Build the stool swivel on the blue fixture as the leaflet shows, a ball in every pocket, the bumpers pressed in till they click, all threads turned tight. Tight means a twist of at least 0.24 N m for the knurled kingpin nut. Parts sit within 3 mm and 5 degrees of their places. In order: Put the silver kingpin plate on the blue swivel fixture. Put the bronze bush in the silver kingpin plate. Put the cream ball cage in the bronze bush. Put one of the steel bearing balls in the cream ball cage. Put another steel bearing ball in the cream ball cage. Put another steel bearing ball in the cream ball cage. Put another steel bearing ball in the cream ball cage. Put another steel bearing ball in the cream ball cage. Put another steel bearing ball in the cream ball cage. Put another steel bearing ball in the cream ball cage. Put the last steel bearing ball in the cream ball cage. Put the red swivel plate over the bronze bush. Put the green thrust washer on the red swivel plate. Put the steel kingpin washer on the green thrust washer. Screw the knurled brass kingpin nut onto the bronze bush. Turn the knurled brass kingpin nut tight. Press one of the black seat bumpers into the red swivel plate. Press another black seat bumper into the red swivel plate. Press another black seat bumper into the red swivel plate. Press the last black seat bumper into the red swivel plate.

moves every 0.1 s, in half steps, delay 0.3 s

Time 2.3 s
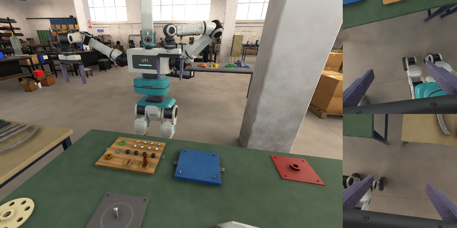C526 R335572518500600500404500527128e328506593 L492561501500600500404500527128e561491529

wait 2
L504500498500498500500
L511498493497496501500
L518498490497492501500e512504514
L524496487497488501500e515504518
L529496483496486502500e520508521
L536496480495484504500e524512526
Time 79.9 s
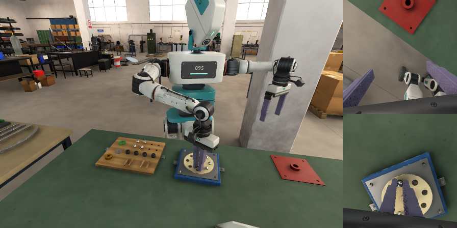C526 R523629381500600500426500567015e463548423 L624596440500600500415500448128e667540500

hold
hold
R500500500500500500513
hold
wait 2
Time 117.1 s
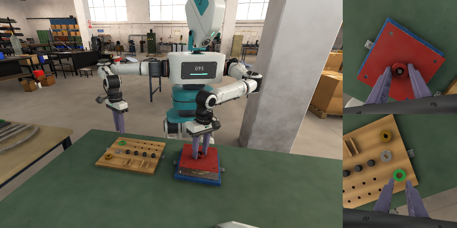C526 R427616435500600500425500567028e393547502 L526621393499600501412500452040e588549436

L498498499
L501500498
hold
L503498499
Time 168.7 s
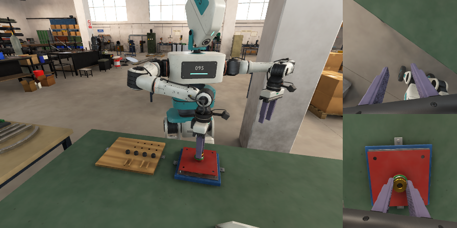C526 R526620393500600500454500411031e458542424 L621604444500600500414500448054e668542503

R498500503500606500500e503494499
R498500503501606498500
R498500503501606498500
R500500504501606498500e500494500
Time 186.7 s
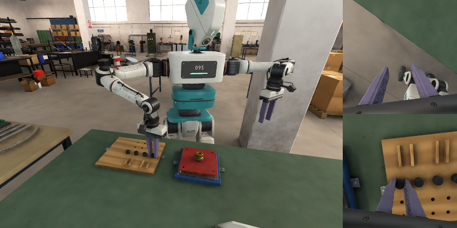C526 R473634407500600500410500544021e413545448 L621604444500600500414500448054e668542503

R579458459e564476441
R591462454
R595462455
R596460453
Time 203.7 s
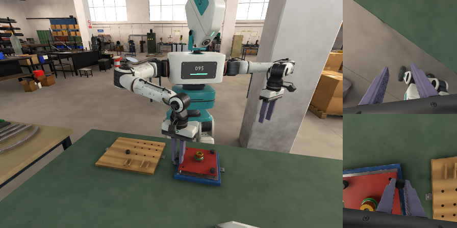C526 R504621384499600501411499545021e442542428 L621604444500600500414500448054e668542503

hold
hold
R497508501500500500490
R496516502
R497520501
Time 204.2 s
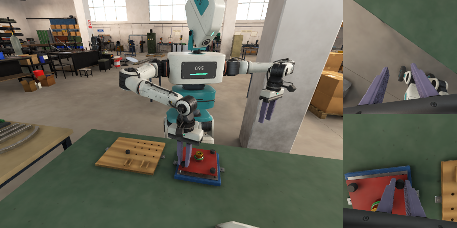C526 R508623381500600500411500545021e449544426 L621604444500600500414500448054e668542503

R500518500
R500518500
R499520502e503502499
R499516502
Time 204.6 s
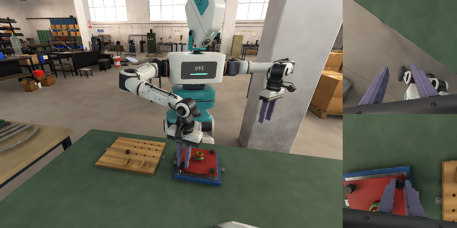C526 R507626382500600500411500545020e448545426 L621604444500600500414500448054e668542503

R499508502502498501500
R499500502
R498496499
R500496500
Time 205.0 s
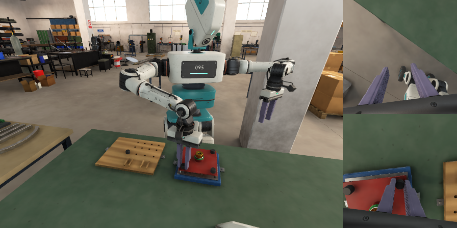C526 R508626381500600499411501545020e449545426 L621604445500600500415500448054e668542503

R500496500
hold
hold
hold
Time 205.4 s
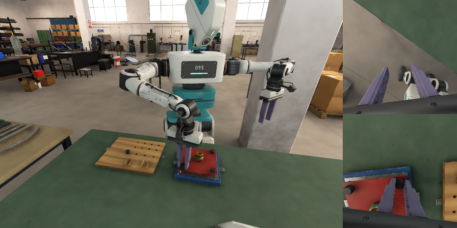C526 R508626381500600500411500545020e449545426 L621604444500600500414500448054e668542503

R500496500500498500514
hold
hold
hold
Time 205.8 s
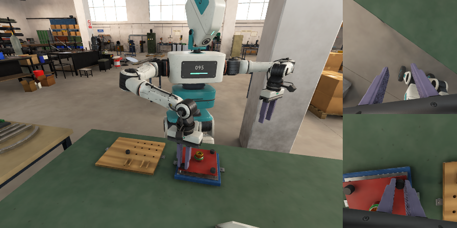C526 R508626381500600500410500545020e449544426 L621604444500600500415500448054e668542503

R496492502
R491474504
R473468514
R443480529
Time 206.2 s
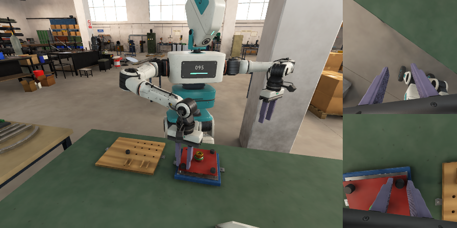C526 R507625381500600500410500544034e448544426 L621604444500600500414500448054e668542503

R420496540501502498500
R410504544e415496544
R409506546e418494551
R407508546e422500556
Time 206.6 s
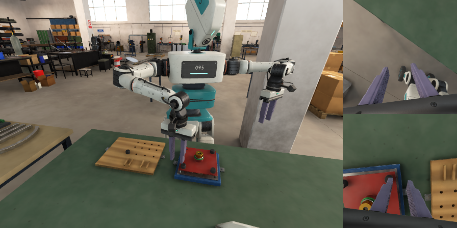C526 R499620386500600499410500544034e441542429 L621604444500600500414500448054e668542503

R407508546e425500562
R407510546
R407510546
R407510546
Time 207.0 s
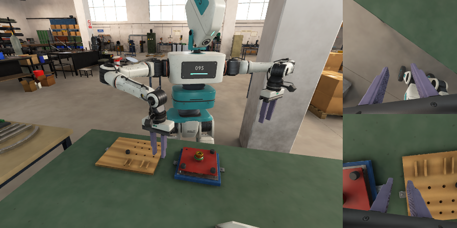C526 R479622395501600499410501545034e422541440 L621604444500600500414500448054e668542503

R407510546
R407508546
R416508543502502501500
R430506535
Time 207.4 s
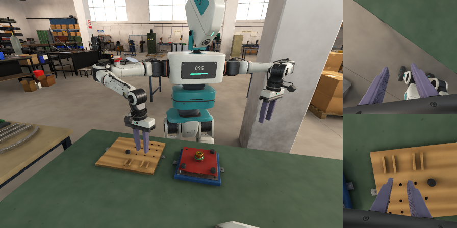C526 R458624405501600500410501545034e407543456 L621604444500600500414500448054e668542503

R453504523
R479502511
hold
hold
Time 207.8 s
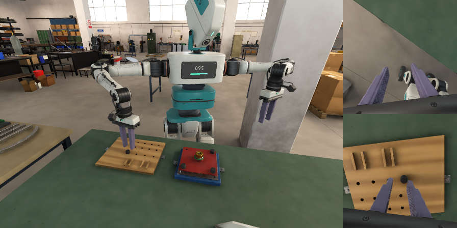C526 R441625414501600500411501545034e398544473 L621604444500600500414500448054e668542503

R499522497
R499540497
R501542498
R501532498
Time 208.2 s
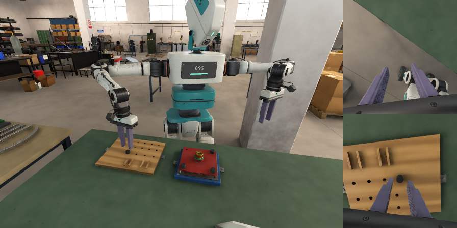C526 R440626414500600500411500545034e397545475 L621604444500600500414500448054e668542503

R500518500
hold
hold
hold
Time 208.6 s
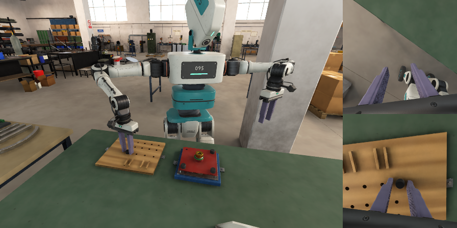C526 R440634414500600500411500545034e398546473 L621604444500600500414500448054e668542503

R500498500499500502483
hold
R500500500500500500500
hold
hold
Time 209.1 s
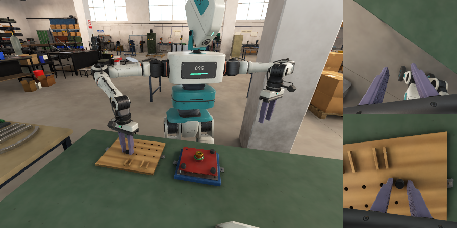C526 R440634414500600500411500545034e398546473 L621604444500600500414500448054e668542503

hold
R503492499500500500495
R507474500
R529466499
R565472497e514488462
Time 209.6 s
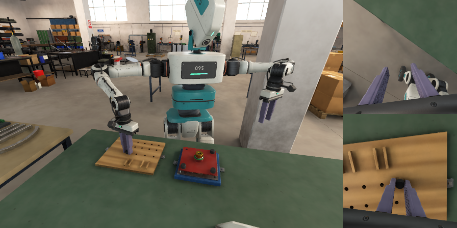C526 R440634414500600500411500545021e398546473 L621604444500600500414500448054e668542503

R591480497e525488440
R604484495e537490431
R607486497e542492427
R607486497e550490425
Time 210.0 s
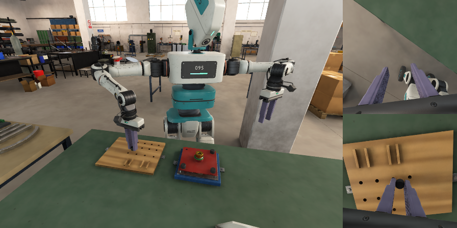C526 R452627414499600500411500545021e401544466 L621604444500600500415500448054e668542503

R610486496
R610484496
R608486495
R608486495e577492434
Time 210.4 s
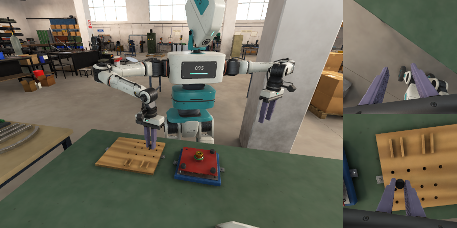C526 R476624413499600500411499545021e412542449 L621604444500600500414500448054e668542503

R607490497e580490441
R605494496e583496448
R588502497e570502461
R562510498
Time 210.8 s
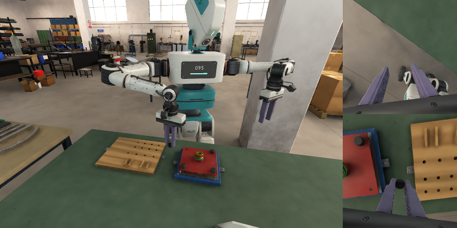C526 R497621412499600500411499545021e425541438 L621604444500600500414500448054e668542503

R533512499
R514506499
hold
hold
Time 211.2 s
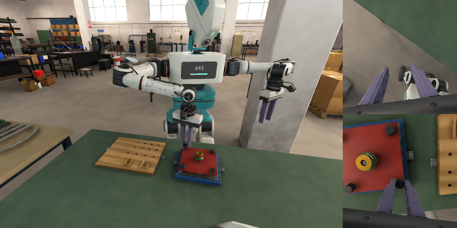C526 R513623412499600500411499545021e441541429 L621604444500600500414500448054e668542503

hold
R498508499500500500490
R497516498
R498518499
R500518500
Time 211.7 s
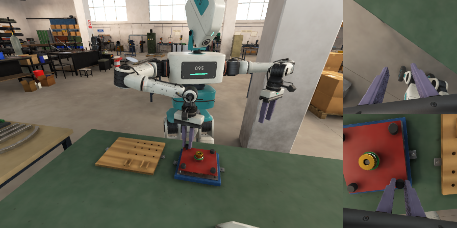C526 R514623412500600500411500545021e442542428 L621604444500600500414500448054e668542503

R500518500
R497520501
R497516501
R500508500
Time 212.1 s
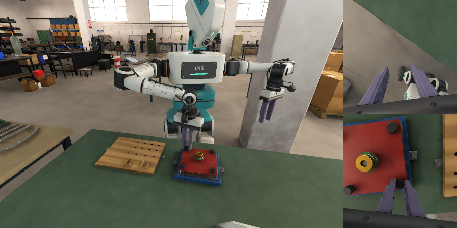C526 R514626412500600500411500545020e442543428 L621604444500600500414500448054e668542503

R500502500
R500496500
hold
hold
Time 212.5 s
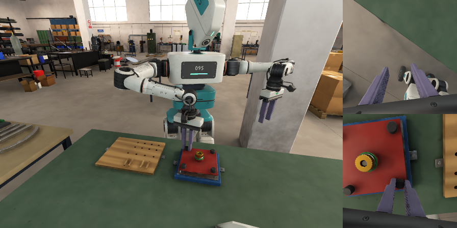C526 R514626412500600500411500546020e442544428 L621604445500600500414500448054e668542503

R500498500500500500530
hold
hold
hold
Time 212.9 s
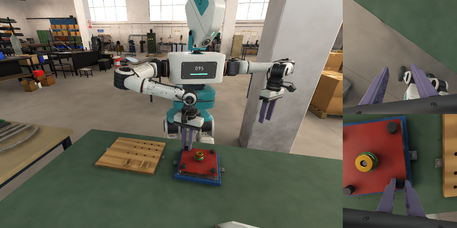C526 R514626412500600500411500545020e442544428 L621604444500600500415500448054e668542503

hold
hold
R500494500
R500468500
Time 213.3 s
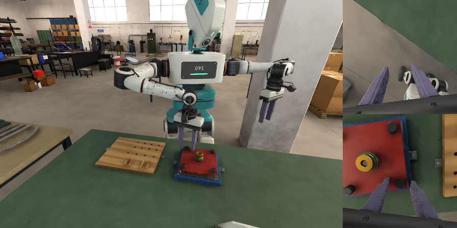C526 R514626412500600500411500545050e442543428 L621604444500600500414500448054e668542503

R496440500
R478428501e476458513
R457432505
R429444506
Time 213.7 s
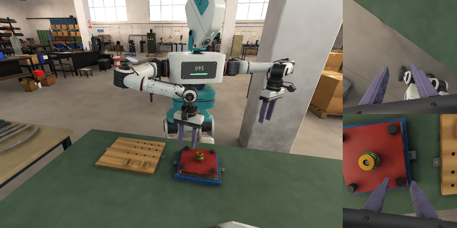C526 R514621412500600500411500545050e442542428 L621604444500600500414500448054e668542503

R410458506
R402462508
R402464508
R419472507
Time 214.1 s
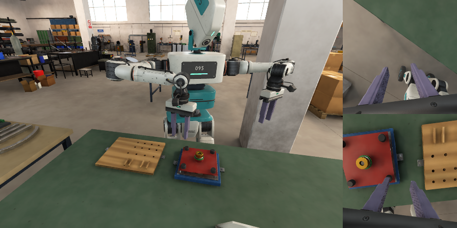C526 R502607413500600500411500545050e433535433 L621604444500600500414500448054e668542503

R441478504
R468488502
hold
hold
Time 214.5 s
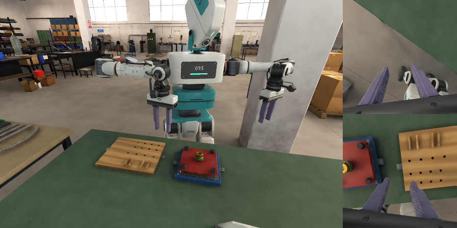C526 R483600414500600500411500545050e416535446 L621604444500600500414500448054e668542503

hold
R500500500500500500500
hold
hold
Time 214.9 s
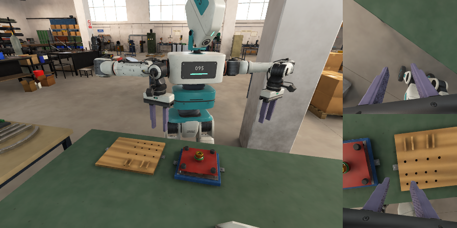C526 R481599414500600500411500545050e414535448 L621604444500600500415500448054e668542503

hold
hold
hold
hold
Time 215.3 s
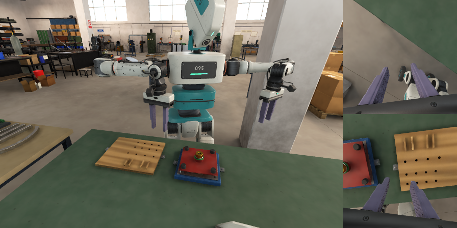C526 R481599414500600500411500545050e414535448 L621604444500600500414500448054e668542503

hold
hold
hold
hold
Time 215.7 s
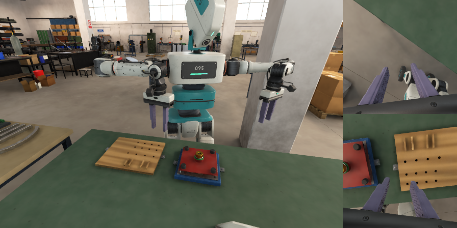C526 R481599414500600500411500545050e414535448 L621604444500600500414500448054e668542503

done
